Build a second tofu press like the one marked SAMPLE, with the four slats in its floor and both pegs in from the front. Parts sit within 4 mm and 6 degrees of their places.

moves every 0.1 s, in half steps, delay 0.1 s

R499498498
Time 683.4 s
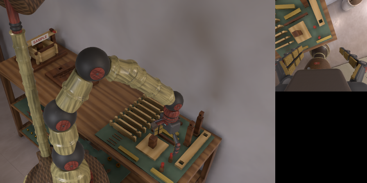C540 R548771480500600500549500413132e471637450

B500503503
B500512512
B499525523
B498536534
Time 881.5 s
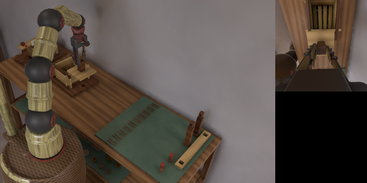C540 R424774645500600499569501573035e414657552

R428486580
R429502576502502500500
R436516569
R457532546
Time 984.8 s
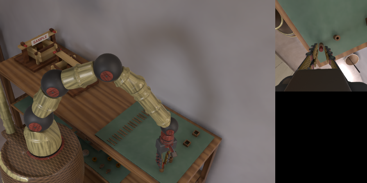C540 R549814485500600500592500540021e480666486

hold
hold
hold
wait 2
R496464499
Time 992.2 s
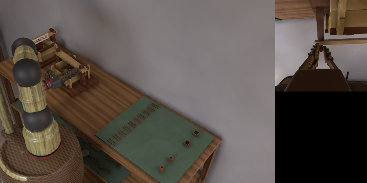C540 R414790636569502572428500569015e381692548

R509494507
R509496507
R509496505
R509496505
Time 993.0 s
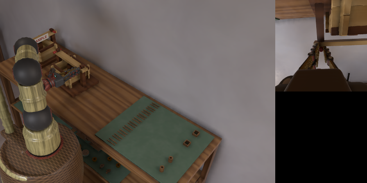C540 R418790640569502572428500569015e383692549

R502496498
hold
hold
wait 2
R501496496
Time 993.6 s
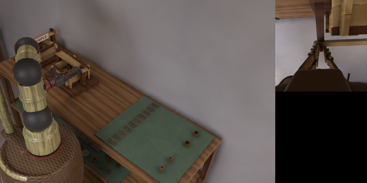C540 R418790640569502572428500569015e383693550

R503496494
hold
hold
hold
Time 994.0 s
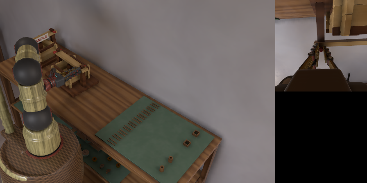C540 R418790640569502572428500569015e383692549

R500496498500502500515
hold
hold
hold
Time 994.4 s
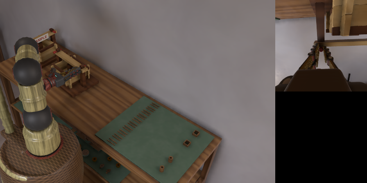C540 R418790640570502572428500570015e383692550

hold
hold
hold
hold
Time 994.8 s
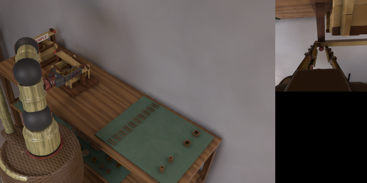C540 R418790640570502572428500570030e383692550

R495496491
R481496476e489502489
R467490462e481496480
R458474453e476486469
R458452457502500500530
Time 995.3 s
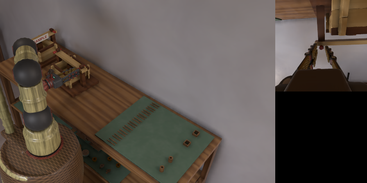C540 R415790636569502572428500570030e381692547

R469430466
R481412478
R488408483
R490418485
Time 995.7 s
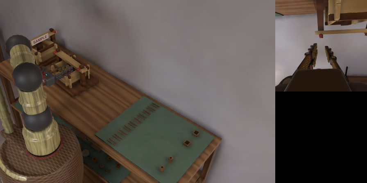C540 R408776628569502572428500569030e379681537

R491432489
R493452493
R498474496
R500490498
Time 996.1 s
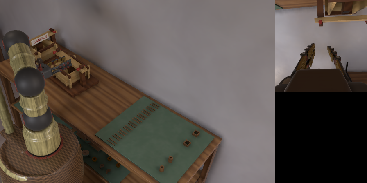C540 R406763626569502572428500569054e382671529

hold
hold
hold
hold
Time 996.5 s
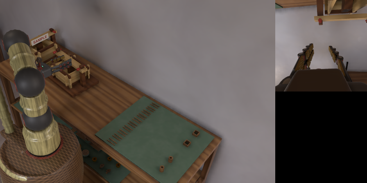C540 R406762627569502572428500570060e382671529

hold
hold
hold
hold
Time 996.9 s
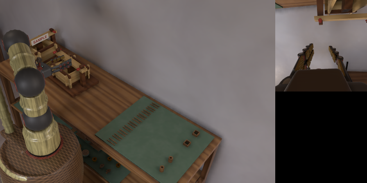C540 R406762626569502572428500570060e382671529

hold
hold
hold
hold
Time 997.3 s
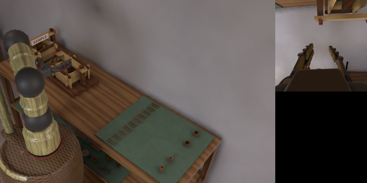C540 R406762626570502572428500570060e382671529

done
